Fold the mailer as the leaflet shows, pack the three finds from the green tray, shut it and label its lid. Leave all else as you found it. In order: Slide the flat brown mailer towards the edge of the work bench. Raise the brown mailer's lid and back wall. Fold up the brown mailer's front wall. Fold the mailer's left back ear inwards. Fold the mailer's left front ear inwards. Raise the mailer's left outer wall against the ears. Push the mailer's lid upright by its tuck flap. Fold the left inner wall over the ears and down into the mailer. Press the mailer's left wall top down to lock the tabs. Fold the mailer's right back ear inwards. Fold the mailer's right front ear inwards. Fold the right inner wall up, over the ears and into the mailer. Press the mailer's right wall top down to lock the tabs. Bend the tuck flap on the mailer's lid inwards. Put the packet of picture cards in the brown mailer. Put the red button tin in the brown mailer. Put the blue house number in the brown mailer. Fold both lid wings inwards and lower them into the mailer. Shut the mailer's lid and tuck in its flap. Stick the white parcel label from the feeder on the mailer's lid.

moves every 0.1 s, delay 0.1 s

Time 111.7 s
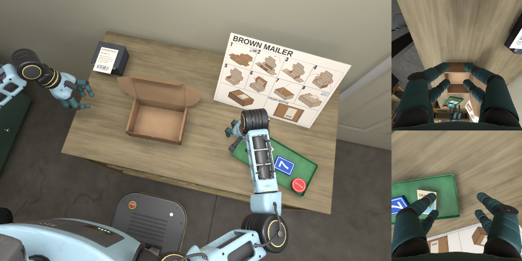C574 R546732307499600500425499566073t519455631i519544631m481544631r481455631e544676231 L403707338530595494519500598025t519520631i519479631m481479631r481521631e332665288

R566511477500513499500
R550508482500510500500
R530505488
hold
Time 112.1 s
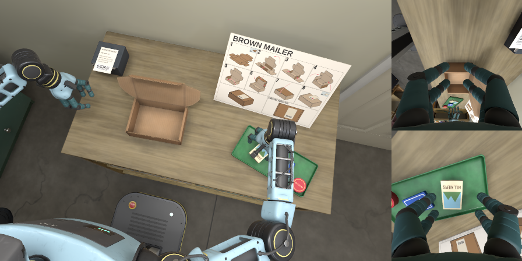C574 R566736300499600500435499576073t519455631i519544631m481544631r481455631e547673226 L404707338530595494519500598025t519520631i519479631m481479631r481521631e332665288

R503500498500501499500
hold
hold
R499499499
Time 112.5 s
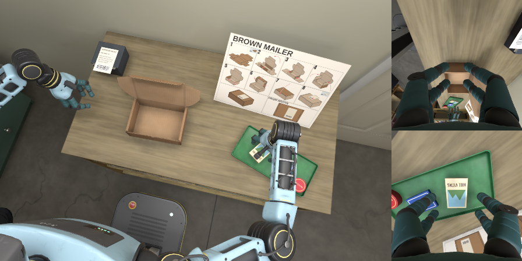C574 R567736300500600500435500576073t519455631i519544631m481544631r481455631e548673226 L403707338530595494519500598025t519520631i519479631m481479631r481521631e332665288

hold
hold
L499499497
hold
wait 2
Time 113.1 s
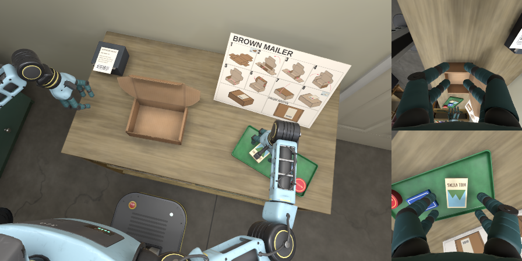C574 R567736300500600500435500576073t519455631i519544631m481544631r481455631e548673226 L403706337530595494519500598025t519520631i519479631m481479631r481521631e332665288

L499500499
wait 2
R500514500
R500527500
R500534500
